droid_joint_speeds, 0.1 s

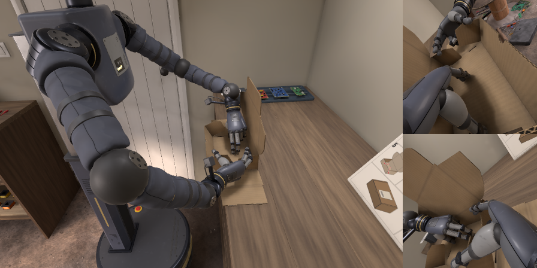R joints 53 49 -111 85 61 43 89, 474 -107 941, -3 100 -7, 100 2 -4, 96, tips 18 -12 123, 24 106 124, 11 106 125, -10 40 66, -21 39 60. L joints 44 27 -66 81 78 -54 -48, 497 36 874, 2 -3 -100, -9 100 -3, 96, tips 14 14 122, 24 -106 124, 6 -107 125, -10 -40 66, -21 -39 60. Torso joints 822. Base. Camera 398 -736 1439, -3 83 -55, 100 0 -5

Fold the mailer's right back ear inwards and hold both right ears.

[-0.02, -0.02, 0.00, -0.04, -0.01, 0.02, 0.01, 0.00, 0.000, 0.000, 0.000, 0.000, 0.000, 0.000, 0.000, 0.000, 0.000, 0.000, 0.000, 0.000, 0.000, 0.000, 0.000, 0.00, 0.00, 0.00, 0.00, 0.00, 0.00, 0.00, 0.06, 0.000, 0.000, 0.000, 0.000, 0.000, 0.000, 0.000, 0.000, 0.000, 0.000, 0.000, 0.000, 0.000, 0.000, 0.000, 0.000, 0.000, 0.000, 0.00]
